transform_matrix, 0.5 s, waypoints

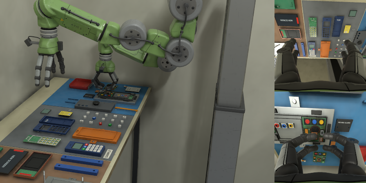R 464 -183 898, 0 0 -100, 100 6 0, 13, tips 18 -14 130, 18 14 131, -18 14 130, -18 -14 130. L 542 284 1110, 0 0 -100, 0 -100 0, 126, tips 18 74 147, 18 -74 147, -18 -74 147, -18 74 147. Base. Camera -27 1606 1616, 17 -92 -37, -98 -20 4
right matrix: -0.063 0.998 0.002 0.464 0.998 0.063 0.003 -0.183 0.003 0.002 -1.000 0.898; gripper: 0.013; thumb: 0.018 -0.014 0.130; index: 0.018 0.014 0.131; middle: -0.018 0.014 0.130; ring: -0.018 -0.014 0.130
left matrix: 1.000 0.000 -0.002 0.542 0.000 -1.000 0.001 0.284 -0.002 -0.001 -1.000 1.110; gripper: 0.126; thumb: 0.018 0.074 0.147; index: 0.018 -0.074 0.147; middle: -0.018 -0.074 0.147; ring: -0.018 0.074 0.147
base: 0.000 0.000 0.000

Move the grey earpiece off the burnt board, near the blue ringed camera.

right matrix: 0.002 1.000 0.000 0.468 1.000 -0.002 0.002 -0.185 0.002 0.000 -1.000 0.883; index: 0.018 0.015 0.130
left matrix: 1.000 0.000 -0.003 0.542 0.000 -1.000 0.001 0.284 -0.003 -0.001 -1.000 1.110
